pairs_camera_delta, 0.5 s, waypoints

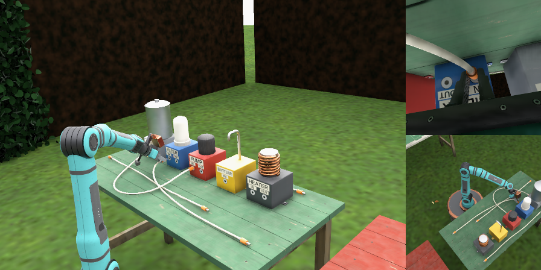R -230 139 2115, 60 41 68, -67 -20 71, 16. Camera 882, -7 -94 -33

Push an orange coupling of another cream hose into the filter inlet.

position x=+24 y=-8 z=+20 grip=-16
